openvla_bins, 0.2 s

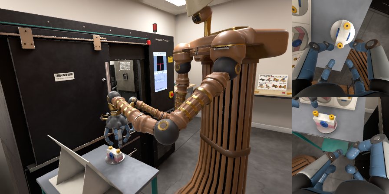R -193 276 1259, -30 84 -45, -36 34 87, 14, tips 0 0 179, 35 0 132, 0 34 132, -34 0 132. L -175 281 1010, 6 97 22, -37 -18 91, 75, tips 0 53 179, 42 0 179, 0 -42 179, -42 0 179. Base. Camera 1492, -5 -97 -22

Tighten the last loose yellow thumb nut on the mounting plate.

128 128 128 128 128 128 19 128 128 128 128 128 128 128 128 128 128 128 128 126 136 133 128 126 128 75 128 121 128 127 128 128 128 129 128 130 128 128 128 128 128
